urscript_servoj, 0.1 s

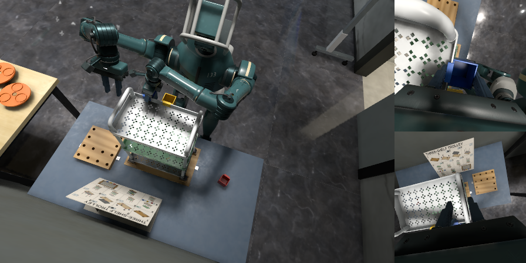R joints 138 53 -91 97 112 -109 -131, 407 -263 1295, 33 1 -94, -1 -100 -2, 36. L joints 114 -11 -79 89 -70 82 13, 274 -194 1131, 1 -24 -97, -100 0 -1, 58. Torso joints 394. Base. Camera 763 111 1949, -42 -3 -91, -30 95 10
servoj([2.4171, 0.9177, -1.5797, 1.6985, 1.9491, -1.9045, -2.2833]) # right
rq_move(172) # right
servoj([1.9866, -0.1929, -1.3844, 1.5483, -1.2237, 1.4381, 0.2319]) # left
rq_move(121) # left
set_torso([0.394])
set_base([0.000, 0.000, 0.0000])

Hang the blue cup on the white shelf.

servoj([1.9858, -0.1900, -1.3846, 1.5501, -1.2239, 1.4383, 0.2308]) # left
rq_move(59) # left
